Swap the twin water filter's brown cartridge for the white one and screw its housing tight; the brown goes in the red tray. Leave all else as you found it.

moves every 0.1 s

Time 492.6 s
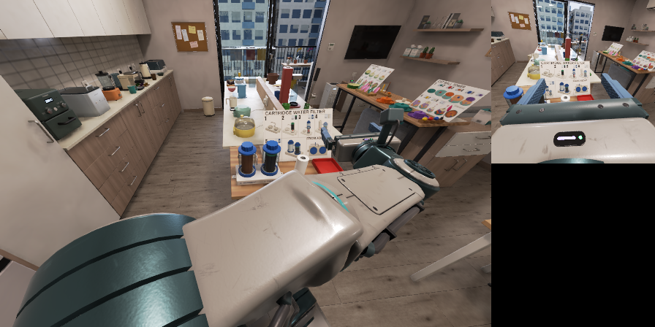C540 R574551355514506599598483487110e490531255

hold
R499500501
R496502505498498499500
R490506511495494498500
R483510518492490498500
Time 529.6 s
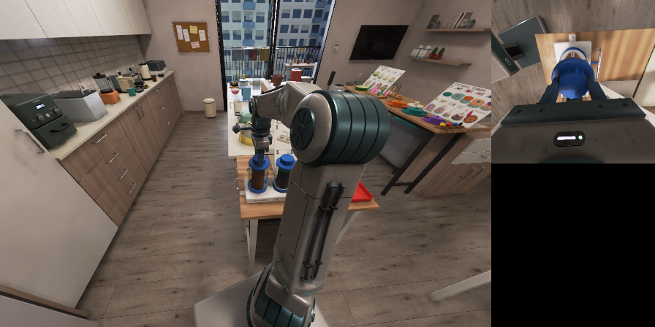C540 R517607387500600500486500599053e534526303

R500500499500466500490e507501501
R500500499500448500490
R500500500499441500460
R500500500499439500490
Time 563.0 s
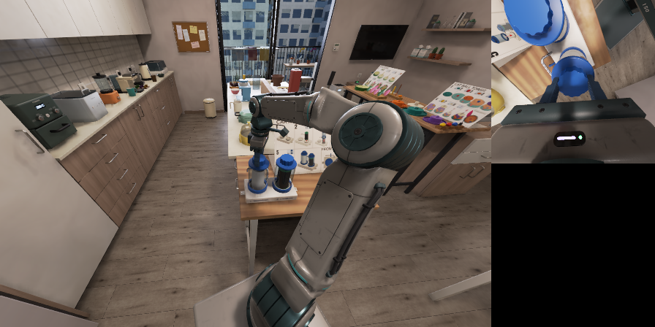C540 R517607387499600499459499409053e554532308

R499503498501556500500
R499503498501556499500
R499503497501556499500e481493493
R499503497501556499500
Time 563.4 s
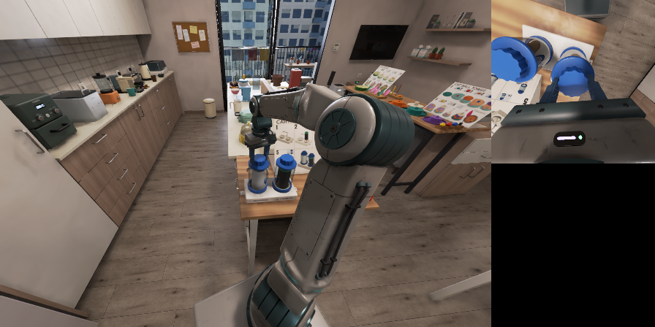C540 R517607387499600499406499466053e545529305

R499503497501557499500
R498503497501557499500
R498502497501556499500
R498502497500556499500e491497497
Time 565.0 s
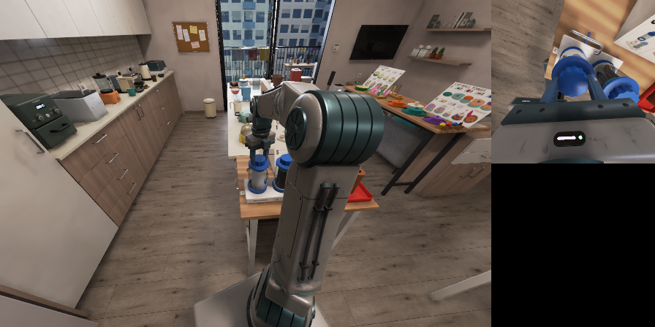C540 R517607387499600500584501554053e532526302

hold
R498502498500501500515
hold
hold
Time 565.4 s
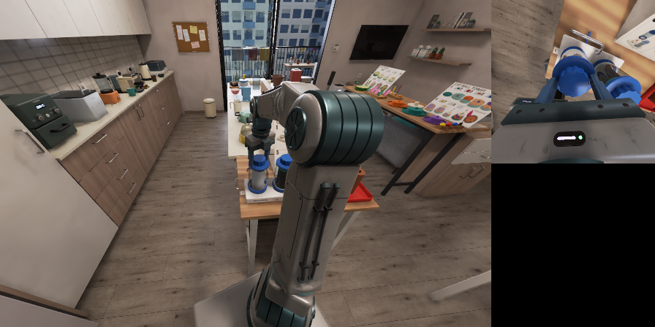C540 R517607387499600500585501553068e532526302

hold
R501500501500496500500
R501500501500476500500
R501500501500456500500
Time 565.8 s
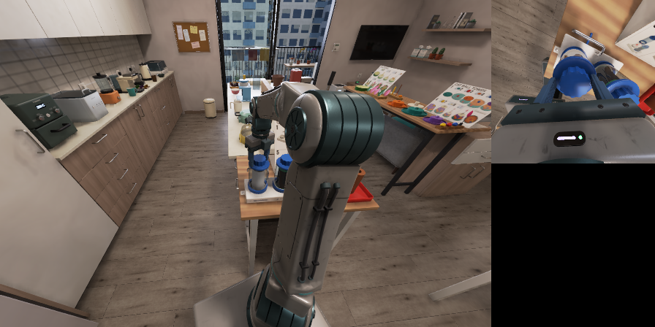C540 R517607387499600500577501564068e532526302

R501500501500445500500e508501503
R500500501500443500500
R501501501500442500500
R499500500500442500500
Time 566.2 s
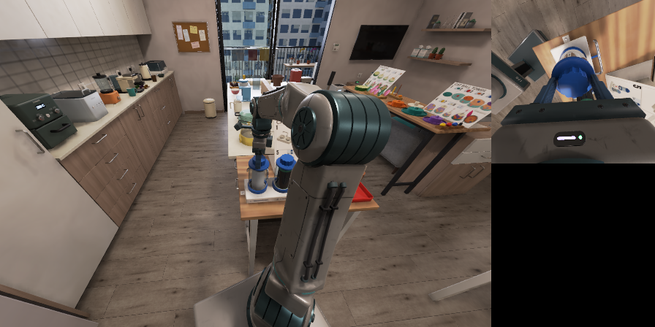C540 R518608387499600500506500600068e535526303

R499500500500443499500e508502502
R501500500500443499500
R501500500499443500500
R500500500499442500500
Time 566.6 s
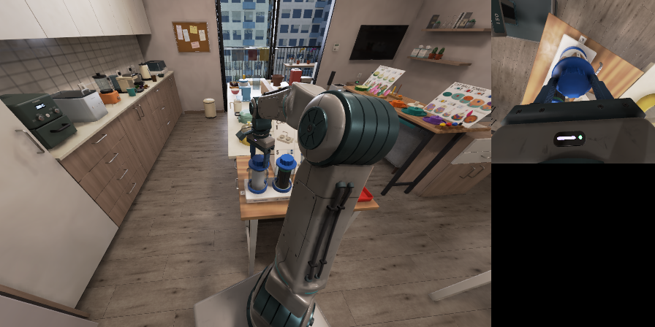C540 R517608387500600500430500571068e538527304

R500500500499442500500e512503503
R500500500499443500500
R500500500500443500500
R500500500500442500500e515504503
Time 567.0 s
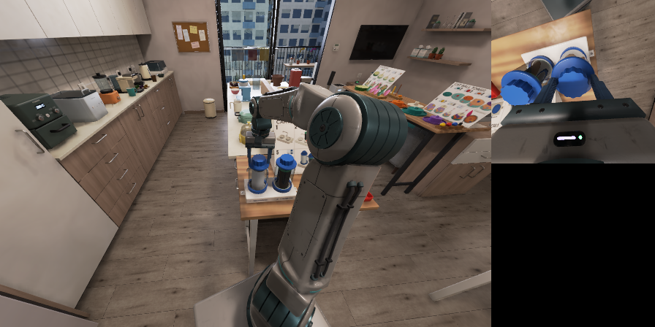C540 R517608387500600500400500496068e542528305

R500500500500442500500
R501500501500443500500e521507506
R500500500500443500500
R500500499499443499500
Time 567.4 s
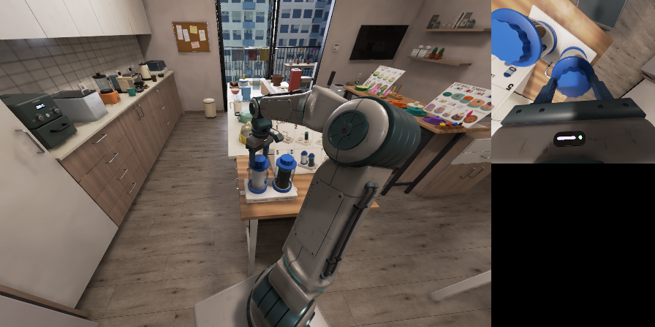C540 R517608387499600500437500423068e551531307

R500500500500443499500e525512510
R500500501500443500500
R501499500500443500500
R501499500500443500500
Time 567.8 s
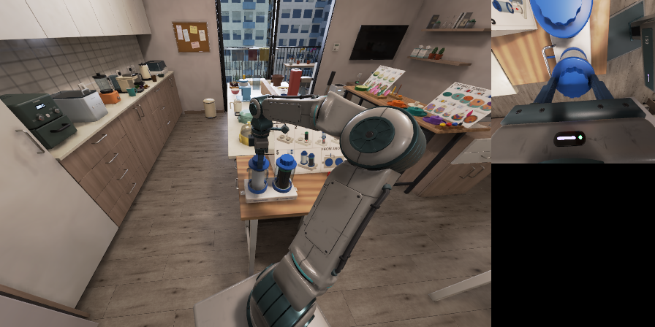C540 R517608387500600500515500401068e561536311

R499500500500442499500e528521516
R500500501500443499500
R501500501499443499500
R500500500499443500500
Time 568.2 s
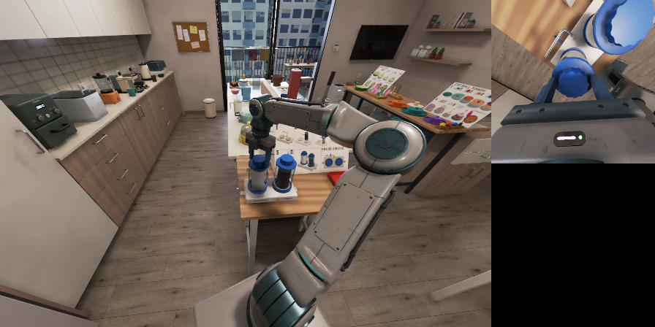C540 R518608387500600500583500445068e572546318

R500500500500443500500
R500500500500443500500e519528517
R500499500500443499500
R500500500500447499500
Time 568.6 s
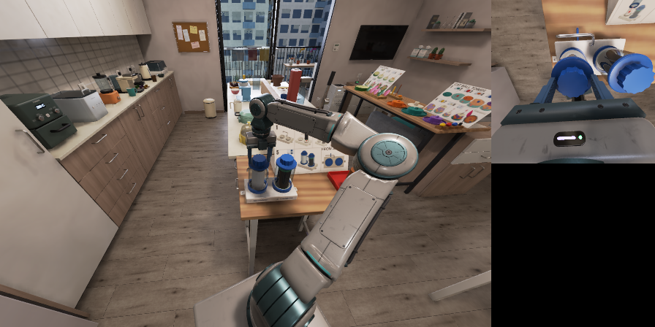C540 R517607387500600500597500525068e580557325

R500500500500466500500
R500500500500487500500
hold
R500500500500500500460
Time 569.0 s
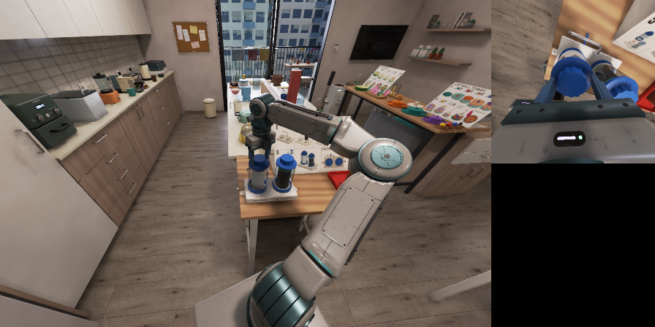C540 R518607387500600500585500553068e582560328

R500500500500500500460
R500500500500500500460
R501500500500501500490
R501500500500504500490
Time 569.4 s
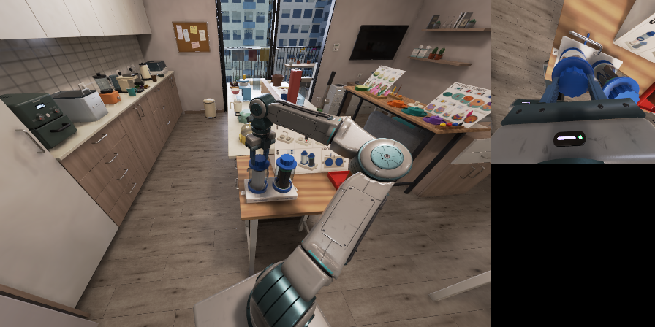C540 R517607387499600500585501553053e582561328

R501500500500523500490
R501500500500545500500e490481488
R501501500500556500500
R500501500500558501500
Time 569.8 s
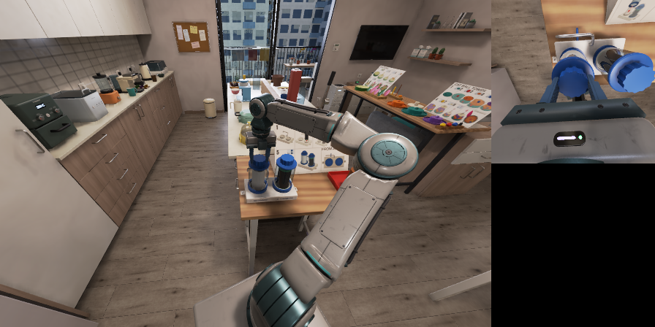C540 R517607387500600500600500503053e579554323

R500501500500558501500
R500501500500558501500
R500501500500557501500e479477484
R500501500501557501500
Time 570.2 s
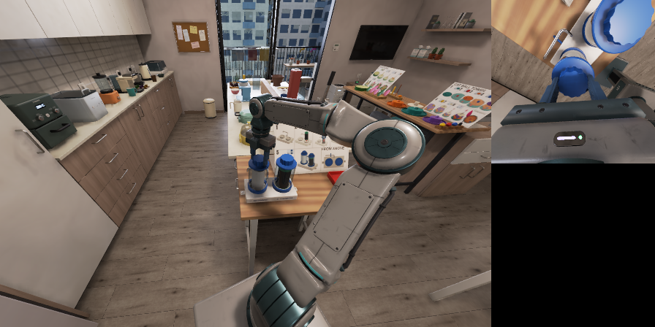C540 R518607387500600499569499427053e570543316

R500502500501557500500
R499502500501557500500e474481486
R499502500501557500500
R499502500501557500500
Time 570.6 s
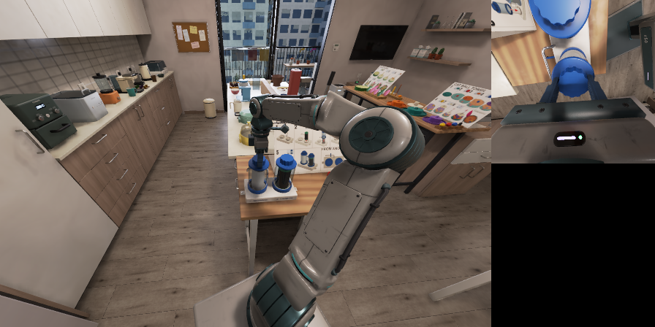C540 R517607387499600499493499400053e559535311

R499502500501558500500e474486489
R499502500501558500500
R499502500501557499500
R499502500501557499500
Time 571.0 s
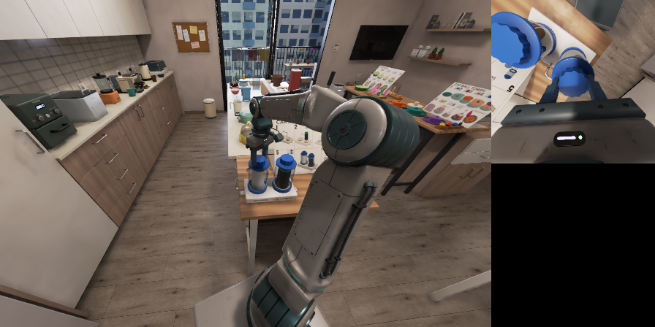C540 R518607387499600499421499439053e548530307

R499502500501557499500e483495495
R500502500501557499500
R500502500501557499500
R500502500501557499500
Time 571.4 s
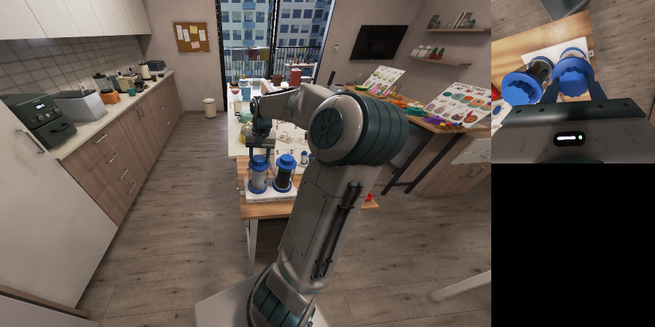C540 R518607387499600499402499518053e542528305

R500502500500557499500
R500502500500558499500e492498499
R500502500500558499500
R500502500500557499500
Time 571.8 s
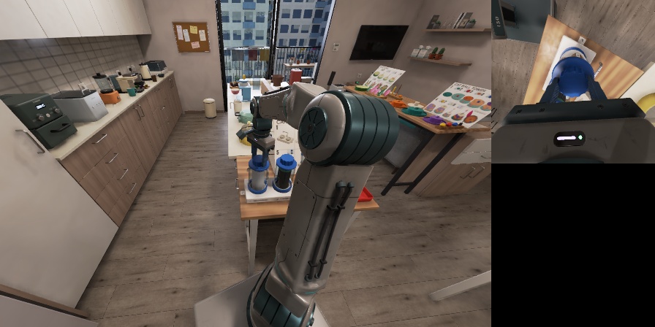C540 R517607387499600500448499585053e537527304

R500502500500557499500
R500502500500557499500
R500502500500557499500
R500502500500557499500e497500500
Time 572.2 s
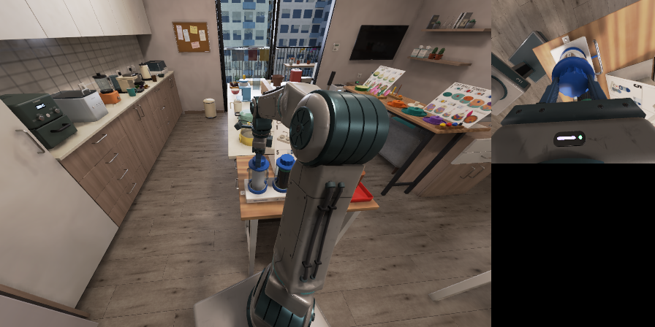C540 R517608387499600500528500596053e534526303

R500501500500557499500
R500501499500554499500
R500501499500534499500
R500501499499513499500
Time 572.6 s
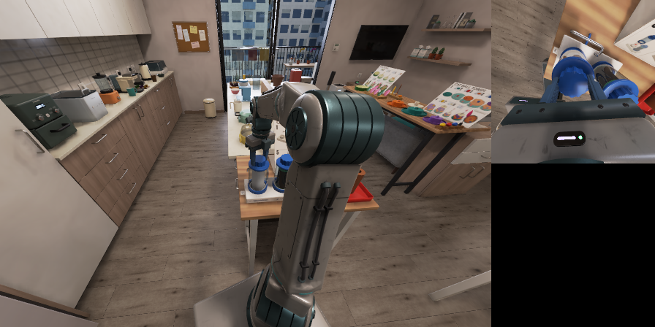C540 R518608387499600500584500555053e532526303

hold
hold
R500501499499500500515
hold
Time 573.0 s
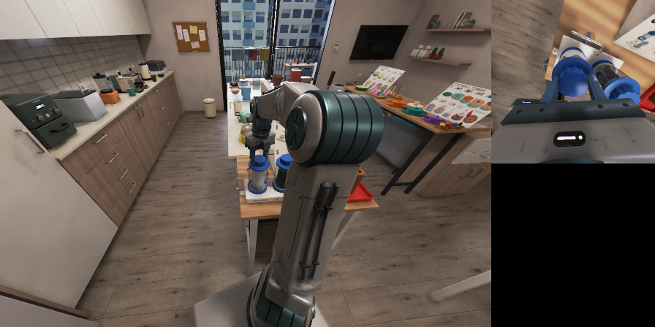C540 R517608387499600500585501553062e532526303

hold
hold
R500500500500496499500
R500501500500476499500
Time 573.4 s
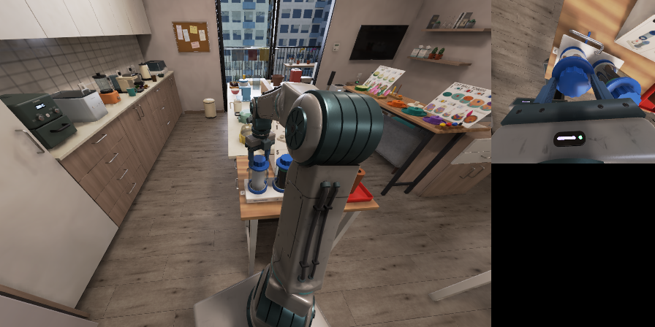C540 R517608387500600500584500555068e532526303

R500501500500455500500
R500501501500445500500
R500501500500443500500e508501502
R500501500499443500500
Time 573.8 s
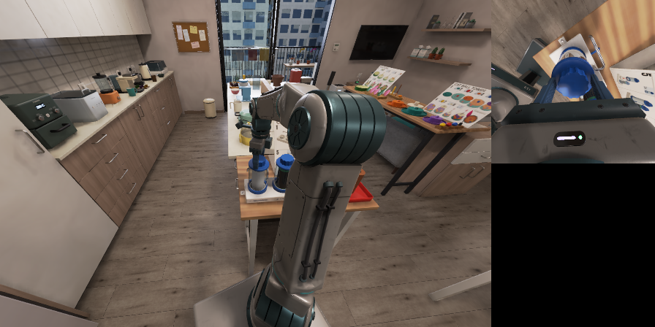C540 R517608387500600500527500596068e534526303

R501500500499443500500
R500499500500442500500
R500500500500442500500e509502501
R500500500499442500500
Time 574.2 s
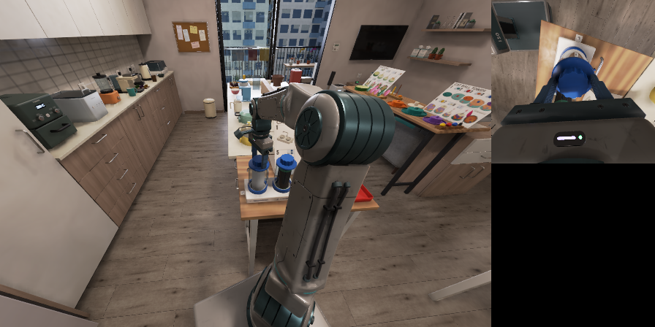C540 R518608387500600500446500584068e537527304

R500500501499443500500
R499500500500443500500
R500500499500443500500e513503503
R501500500499442500500
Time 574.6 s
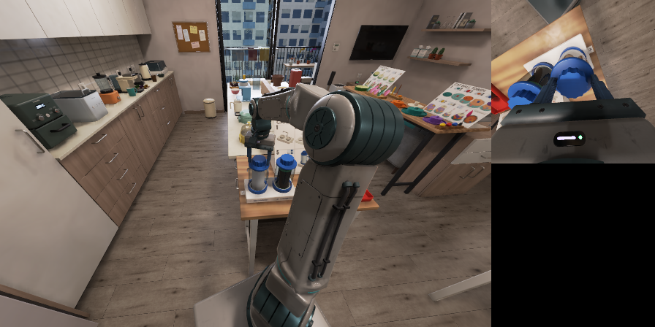C540 R517608387500600500401500516068e541528305

R501500501499442500500
R499500500500443500500e516505505
R499500499500443500500
R501500500500443500500
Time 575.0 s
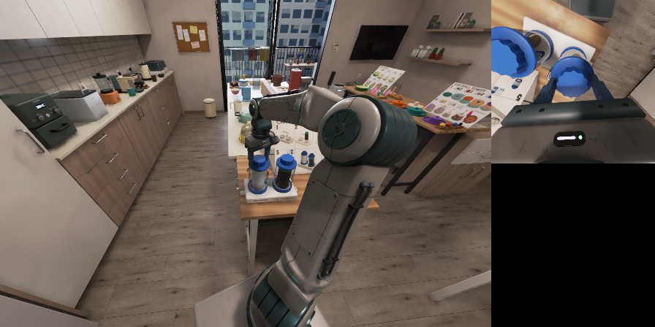C540 R517608387500600500422500438068e548530307

R501500501500443500500e524510508
R500499500500443499500
R501499500500442499500
R500500500499442499500e528517513
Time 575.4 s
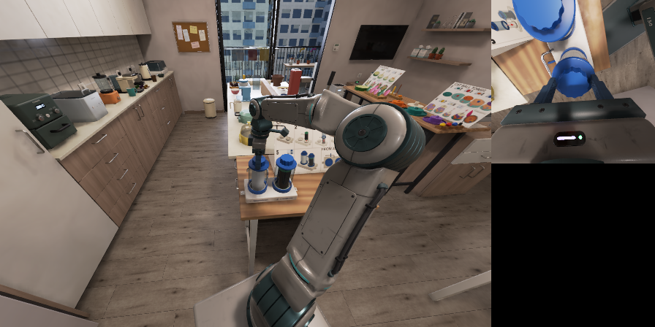C540 R518608387500600500494500400068e558534310

R500500500499443500500
R500500501500443500500
R500499500500443500500
R500500500500443500500e526525517
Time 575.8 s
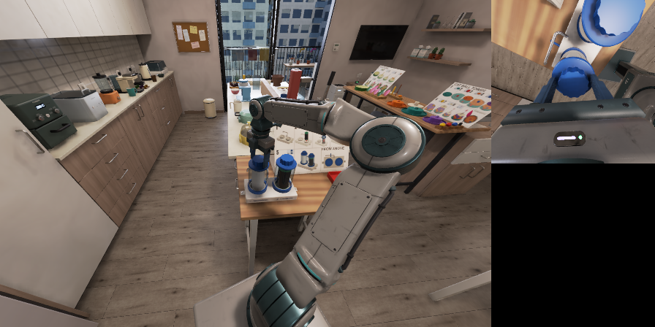C540 R517608387500600500570500429068e570543316

R501500500500443499500
R500500500500443499500
R499499500500443499500
R500500501499443500500e517529519
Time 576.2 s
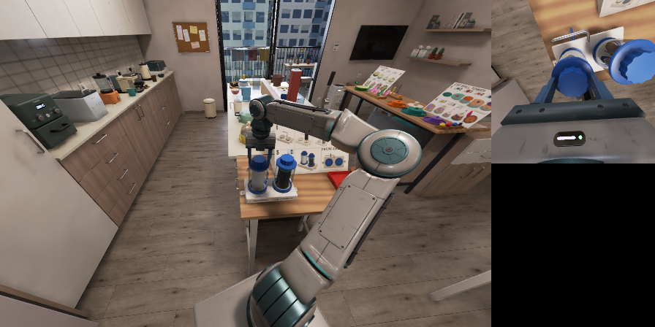C540 R517608387500600500600500505068e579553323

R501500500499447500500
R500500500500466500500
hold
hold
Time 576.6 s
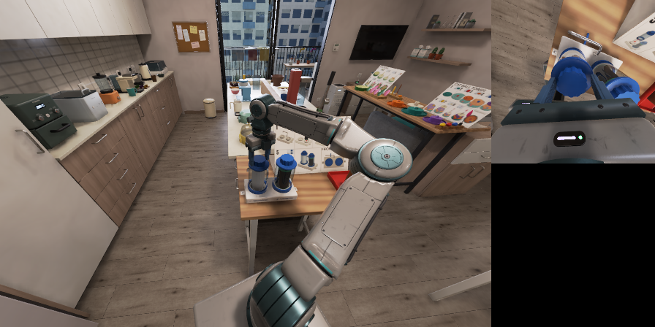C540 R517608387499600500585501553068e582561328

R500501500500500500460
R500500500500500500460
R500500500500500500460
R502500501500500499490
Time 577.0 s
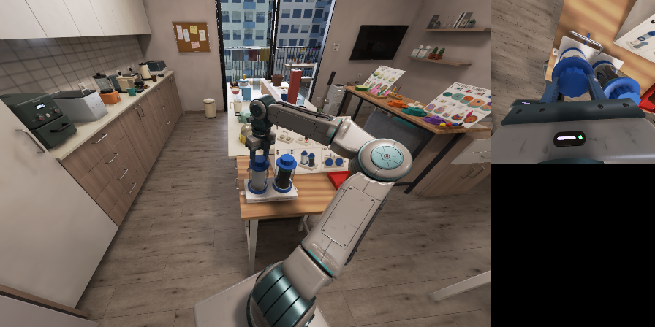C540 R517608387499600500585501553053e582561328

R501500501500504499490
R501500500500522500490
R501500500500542500500
R501500500500552500500e487477485
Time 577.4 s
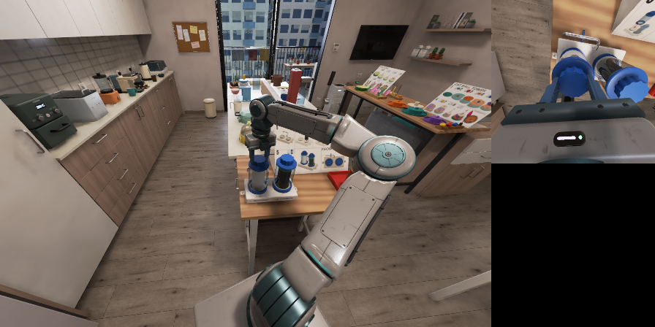C540 R517608387499600500597501526053e580556325

R501500500500554500500
R500500500500554500500
R500501500500554501500
R500501500500554501500
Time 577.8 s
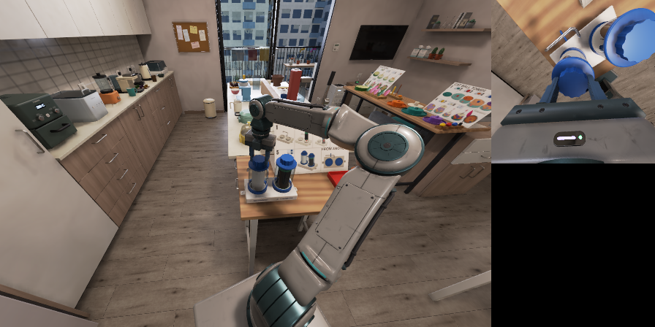C540 R517608387500600500587500450053e573546318

R500501500500554501500e479479486
R500501500501554500500
R499501500501554500500
R499501500501554500500e476484488
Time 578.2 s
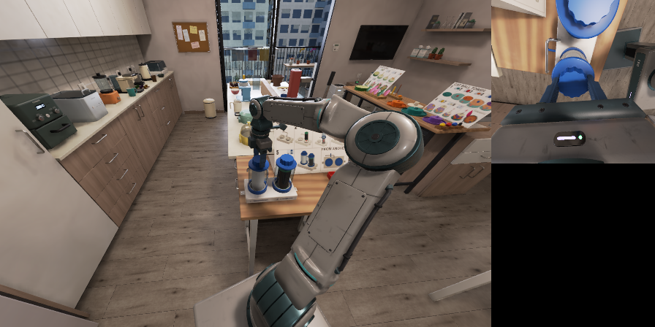C540 R518608387500600499525499403053e563537313

R499501500501553500500
R499502500501553500500
R499502500501554500500
R499502501501554500500e477490492
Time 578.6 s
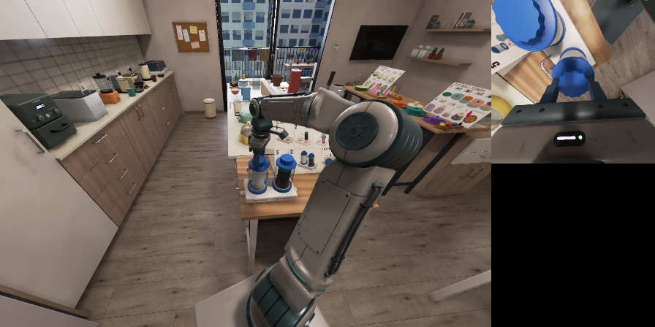C540 R518608387499600499449499414053e552532308

R499502501501553499500
R499502501501553499500
R499502501501554499500e483494495
R500502501501554499500
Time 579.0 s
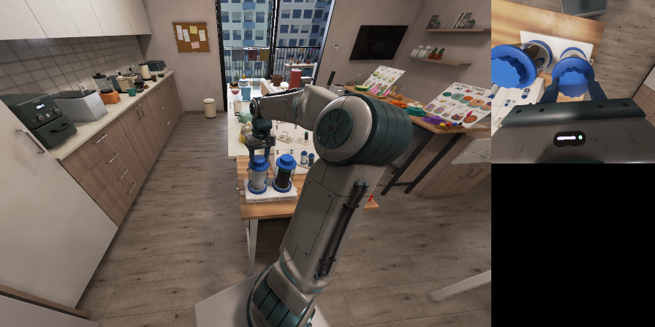C540 R518608387499600499403499475053e545529306

R500502501501553499500
R500502501501553499500
R500502501501554499500e490498498
R500501501500554499500
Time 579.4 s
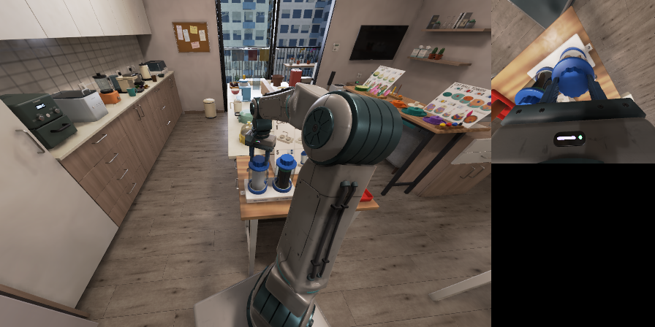C540 R518608387499600499414499550053e539527305

R500501501500553499500
R500501500500553499500
R500501500500554499500
R500501500500554499500
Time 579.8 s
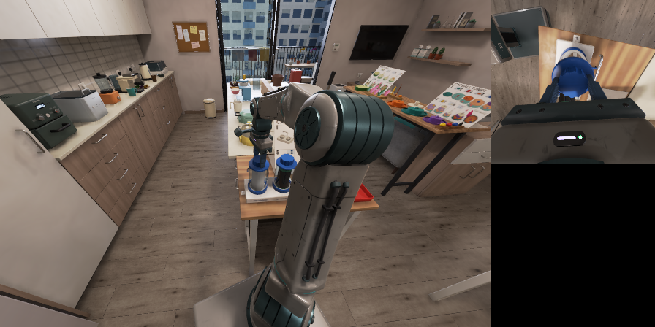C540 R517608387499600500474500597053e535527303

R500501500500554499500e497499501
R500501500500553499500
R500501500500552499500
R500501500500546499500
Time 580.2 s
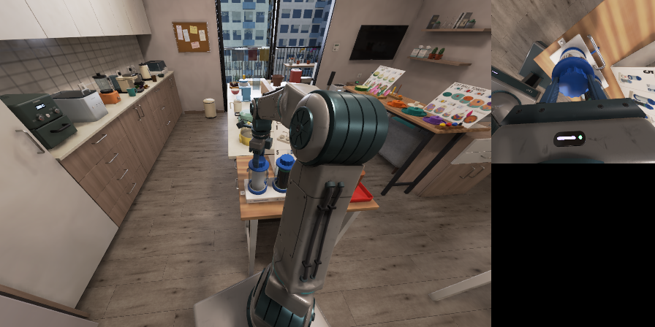C540 R517609387499600500549500587053e534526303

R500501500500538499500
R500501499499529499500
R500501499499522499500
R500501499499514499500
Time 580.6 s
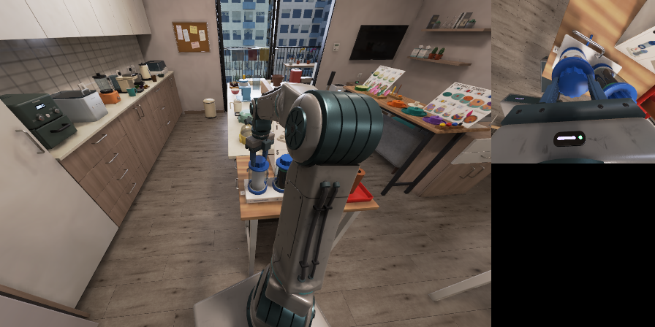C540 R517609387500600500579500561053e532526303

R500501499500509500500
hold
hold
R500501499500506500525
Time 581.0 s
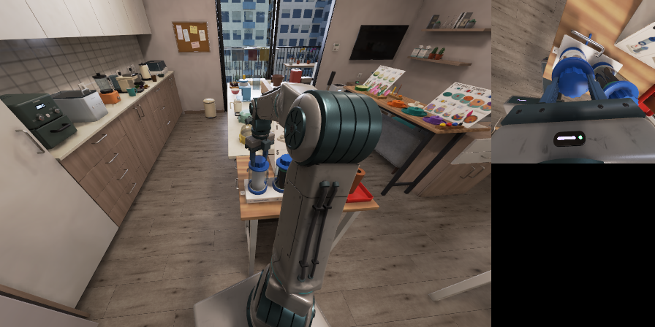C540 R517609387500600500581500558053e532526303

hold
hold
hold
R500498500
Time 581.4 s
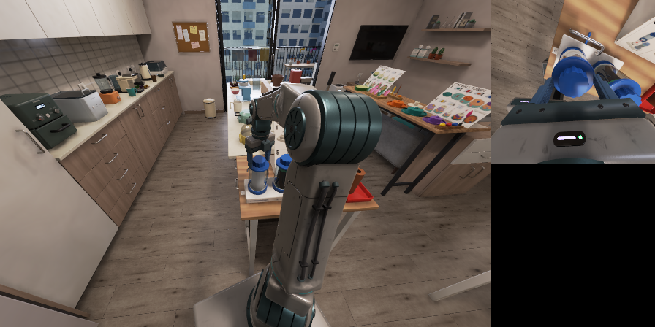C540 R517609387500600500584500555078e532526303

R500490500
R500480500
R500473498500500500503
R501469496500500500513
